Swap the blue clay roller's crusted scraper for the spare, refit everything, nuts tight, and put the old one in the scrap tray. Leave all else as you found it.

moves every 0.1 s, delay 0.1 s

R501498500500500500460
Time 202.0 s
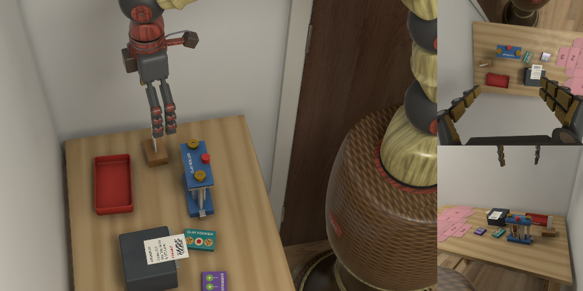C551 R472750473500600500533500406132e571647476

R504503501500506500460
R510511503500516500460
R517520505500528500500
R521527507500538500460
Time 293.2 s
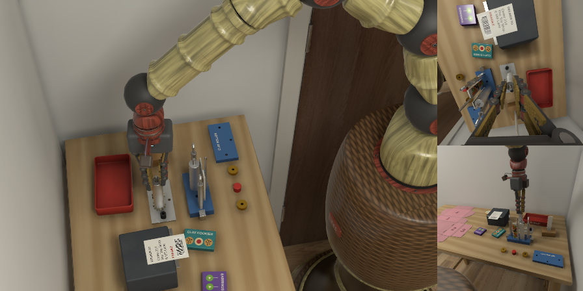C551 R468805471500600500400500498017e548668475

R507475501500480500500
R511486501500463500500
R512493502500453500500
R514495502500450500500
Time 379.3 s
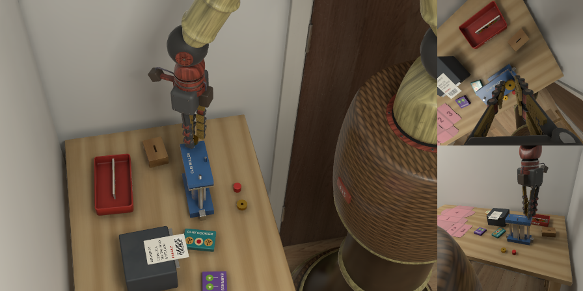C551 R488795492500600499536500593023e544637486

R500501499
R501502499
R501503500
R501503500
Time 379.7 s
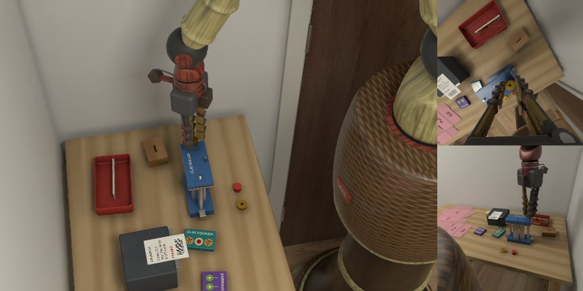C551 R488796492501600500536500593023e543638486

R501504499
R501504499
R501502499
R501498499
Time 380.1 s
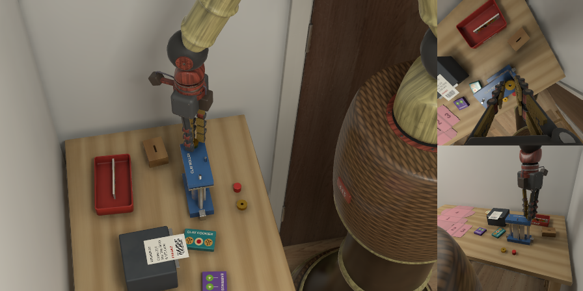C551 R488798492501600500536500593023e542639486

hold
hold
hold
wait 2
R501498499500524500500
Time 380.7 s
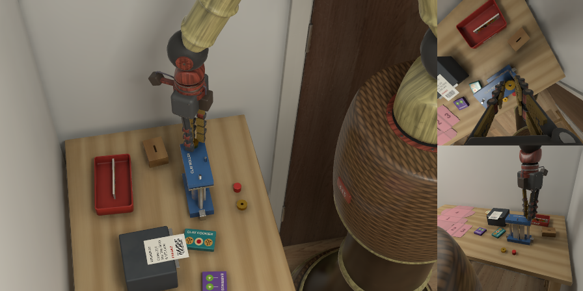C551 R488798492501600500536500593023e542639486

R501498499500549500500
R501498499501561500500
R500498499501563500500
R500498499500563500500
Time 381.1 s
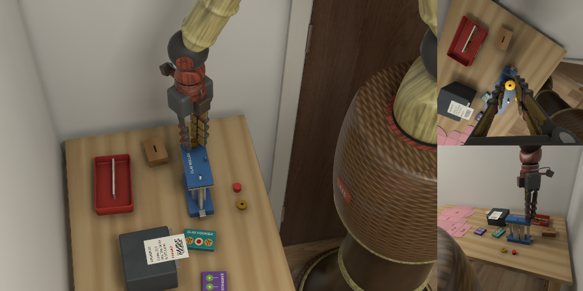C551 R489798492500600500586500551023e542639486

R500498499500563500500
R500498499500562500500
R500498499500562500500
R500498499500563500500
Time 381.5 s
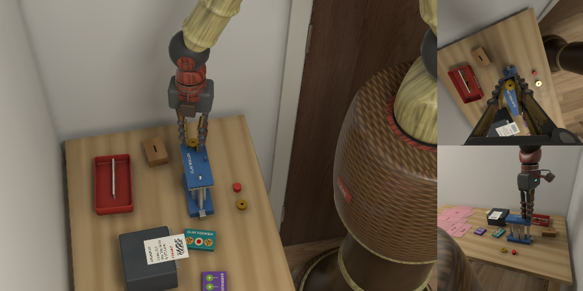C551 R489798492500600500594500465023e543639486

R500498499500563500500
R499498499500562500500
R499498499500562500500
R499498499500563500500
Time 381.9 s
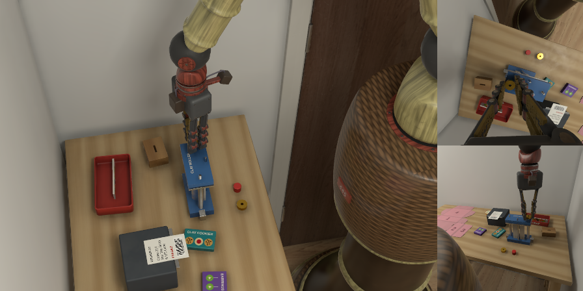C551 R489798492500600500532500405023e543639486

R499498499500563500500
R499498499500563500500
R499498500500563500500
R499498500500562500500
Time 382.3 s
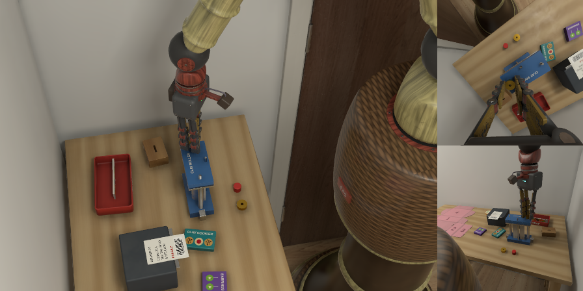C551 R489798492500600500445500416023e542639486

R500498500501562500500
R500498500501563500500
R500498500501563500500
R500498500500563500500
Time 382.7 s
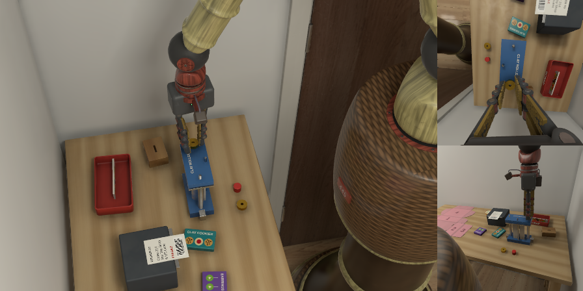C551 R489798492500600500400500490023e542639486

R500498500500562500500
R500498500501562500500
R500499500501563500500
R500499500500563500500
